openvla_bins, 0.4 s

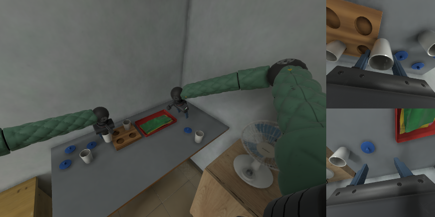R 148 40 968, 27 64 72, -58 -48 66, 74. L -376 172 863, -15 67 73, -81 34 -48, 57. Base. Camera 744, 0 -81 -58

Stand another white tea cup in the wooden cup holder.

128 128 128 128 128 128 171 138 101 170 128 128 128 127 128 128 128
